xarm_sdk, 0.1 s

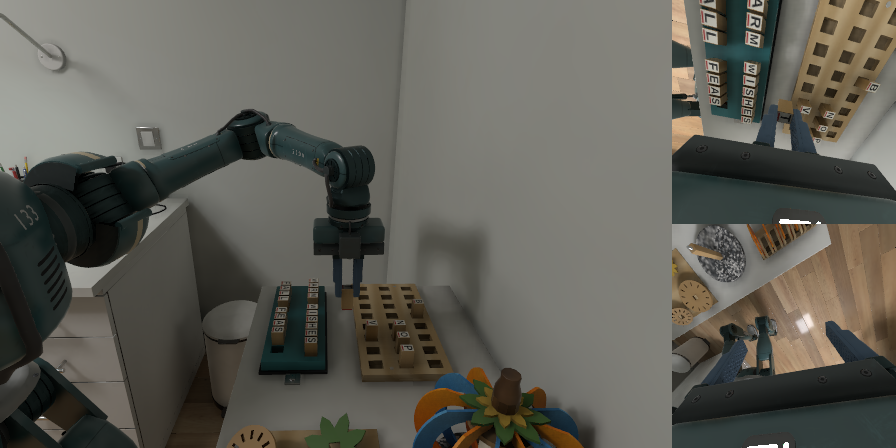R 373 -361 290, 0 0 -100, 0 -100 0, 110. L 460 292 93, 1 -1 -100, 97 26 1, 19. Base. Camera 564 -266 432, -20 91 -36, 97 22 1
right.set_servo_cartesian([372.8, -360.6, 290.0, -180.0, 0.0, 0.0])
right.set_gripper_position(850)
left.set_servo_cartesian([460.0, 291.7, 93.0, 179.6, 0.5, 104.8])
left.set_gripper_position(145)
base.move(0.0, 0.0, 0.0)

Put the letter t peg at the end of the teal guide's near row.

right.set_servo_cartesian([372.8, -360.7, 289.9, -180.0, 0.0, 0.0])
left.set_servo_cartesian([425.3, 262.8, 93.0, 179.8, 0.6, 104.8])
left.set_gripper_position(77)
